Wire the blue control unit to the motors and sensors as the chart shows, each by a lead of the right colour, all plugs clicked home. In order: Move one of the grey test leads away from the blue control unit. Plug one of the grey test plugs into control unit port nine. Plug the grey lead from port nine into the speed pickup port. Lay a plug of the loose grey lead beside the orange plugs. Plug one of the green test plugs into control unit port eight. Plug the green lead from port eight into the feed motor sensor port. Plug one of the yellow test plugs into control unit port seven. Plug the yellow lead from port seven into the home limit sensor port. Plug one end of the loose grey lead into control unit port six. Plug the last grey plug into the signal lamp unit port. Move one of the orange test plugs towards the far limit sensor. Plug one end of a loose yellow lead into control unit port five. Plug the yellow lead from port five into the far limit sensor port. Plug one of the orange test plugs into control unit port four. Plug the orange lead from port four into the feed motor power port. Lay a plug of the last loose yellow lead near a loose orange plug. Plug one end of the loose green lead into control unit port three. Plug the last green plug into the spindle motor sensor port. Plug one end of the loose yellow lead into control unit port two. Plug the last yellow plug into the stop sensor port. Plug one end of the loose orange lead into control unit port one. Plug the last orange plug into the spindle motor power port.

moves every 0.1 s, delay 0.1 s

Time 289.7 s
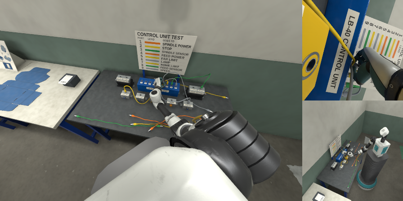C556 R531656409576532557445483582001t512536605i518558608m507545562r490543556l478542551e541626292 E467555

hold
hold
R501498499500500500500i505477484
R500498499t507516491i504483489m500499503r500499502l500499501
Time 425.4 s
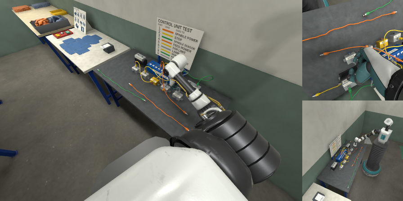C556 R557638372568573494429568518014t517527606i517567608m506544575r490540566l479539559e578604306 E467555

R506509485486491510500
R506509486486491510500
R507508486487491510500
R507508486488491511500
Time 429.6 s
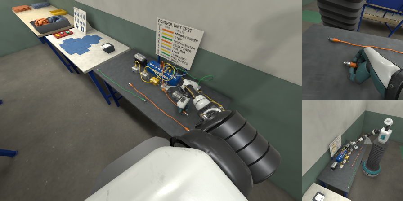C556 R569682346526591467416505446010t517529606i518564608m506543574r490540566l479539559e573608305 E467555

R499500499501500500500
hold
Rt500505500i500496501
hold
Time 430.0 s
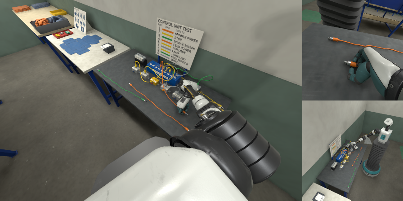C556 R569682347526591468416505446010t517529607i518564607m506543574r490540566l479539559e572608306 E467555

Ri500496501
Rt500502500i500496501
Rt501506496i501493496m500500499r500500499l500500499
Rt502515491i503485491m500500497r500500497l500500497
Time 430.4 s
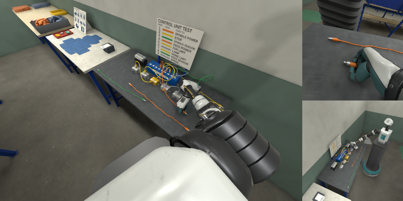C556 R569682347526591468416505446004t517533607i518561608m506543574r490540566l479539559e572608306 E467555

Rt503522485i505480485l501500497
Rt502517490i503484490m500500497r500500497
Rt502513493i502486493m500500497r500500497l501501498
Rt501509496i501489497m500500497l501501498
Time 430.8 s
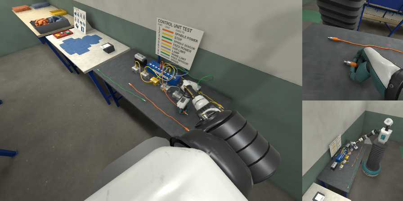C556 R569683347526591468416505446001t518535605i519559606m506543571r490540563l479539557e572608305 E467555

Ri502490496m500500497r500500497l500500498
Rt501511495m500500497r500500497l500500498
Rt501514493i502488494m500500497l500500498
R499497499t502516491i503485492m500500497r500501497l500501498
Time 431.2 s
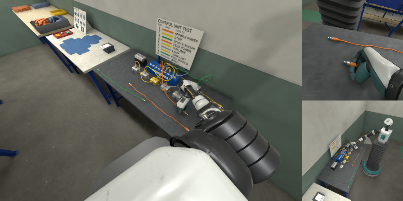C556 R569683347526591468416505446002t518534606i519559607m506544567r490540559l479540554e572608305 E467555

R499496499t502518489i503484490m500500497l500501498
R499494499t502518490m500501498
R499492499t502513493i503488493m500501498r499501498l500501498
R500490499t501509496i500491496
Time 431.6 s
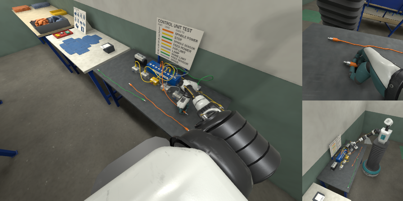C556 R569682347526591468416505446002t518535605i520559607m507544563r490541557l478541551e573608305 E467555

R500490499i498491495m500501499r500501499
R499490499r500502500
R499492499
R500494499
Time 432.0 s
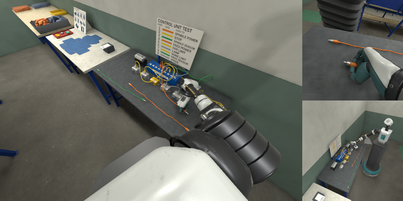C556 R569678347526591468416505446003t517534606i518559607m506545562r490543556l478542550e576607304 E467555

hold
hold
hold
R496487498
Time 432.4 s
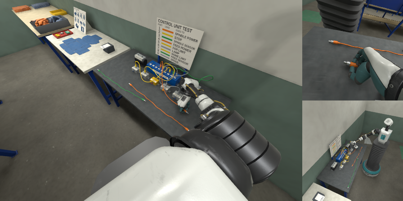C556 R569678347526591468416505446003t517534606i518559607m506545562r490543556l478542550e576606304 E467555

R492475498
R489463497t502511495i502489494l500500501
R487458496
R488458498501502498500t502513493i503487492m500500501
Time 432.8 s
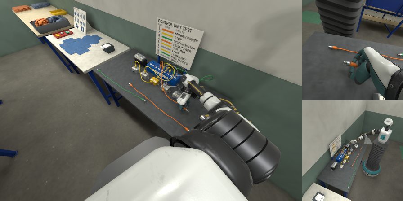C556 R565664346526591469416506446003t518534606i518559607m506545562r490543556l478542551e586600302 E467555

R491464500502504496500t502516492i503485491
R495473505503506492500t503518490i504483489
R499481509505508489500t503520488i504481487
R501486512507510487500t502516491i503484490m500500499
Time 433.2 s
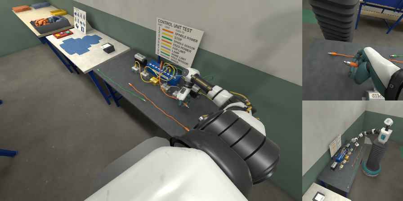C556 R563653348534589471413517454003t518535605i518559607m506545563r490543556l478542551e592592303 E467555

R502487511508511486500t501511495i502488494m500500498r500501499l500501499
R502487511508511486500t501509496i502491495m500500499r500500499
R502486511509510487500
R502486511509510487500l501499501
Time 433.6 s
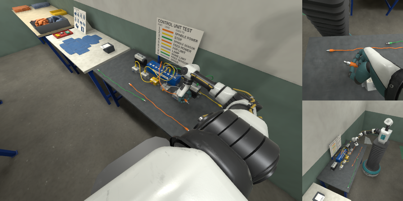C556 R565648353547585474413539471003t518534606i519559607m506545562r490544555l478543550e595588304 E467555

R502486510510511487500
R501486510511511487500
R501486510511510488500
R501485510511510489500
